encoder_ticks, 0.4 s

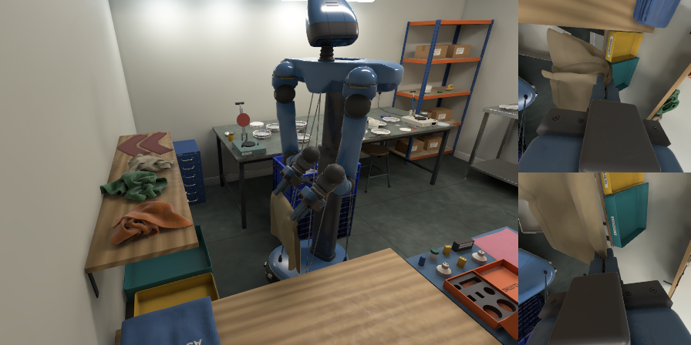R joints -56 22 102 -46 -112 -27, 464 93 1044, 58 -32 -74, 66 -35 67, 8. L joints 19 10 120 30 -97 55, 557 268 1043, 59 -32 -74, 65 -35 67, 7. Torso joints 722. Base. Camera 1278 829 1676, -62 -65 -44, -72 70 -2
1407,2302,3204,1529,778,1735,8,2269,2160,3413,2389,940,2676,7,722,0,0,2048

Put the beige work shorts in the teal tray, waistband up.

1408,2299,3209,1529,778,1734,5,2267,2159,3416,2387,941,2676,4,722,0,-12,2040
